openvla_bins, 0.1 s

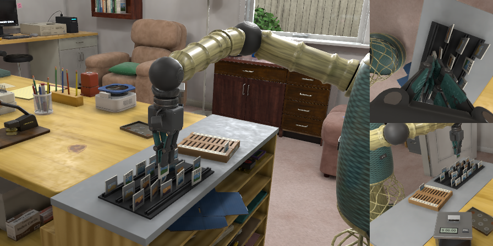R -53 95 1017, -3 95 32, -84 -20 50, 2. Camera 550, 3 -95 -32

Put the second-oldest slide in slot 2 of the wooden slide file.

140 122 148 129 126 126 0
